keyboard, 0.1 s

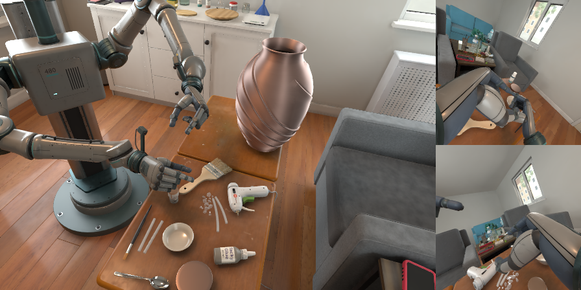R -54 536 487, 95 30 5, 18 -44 -88, 35, tips 15 10 122, 15 84 123, 6 36 87, -9 32 78, -19 32 70. L -78 436 576, -50 44 -75, -83 1 56, 21, tips 15 -20 122, 15 -75 123, 6 -36 87, -8 -32 78, -18 -32 70. Camera 661, 4 65 76, 100 -5 0

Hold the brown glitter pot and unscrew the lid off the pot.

R> a14 f1 w4 k9 q1 j4 x6 thumb 0 1 0
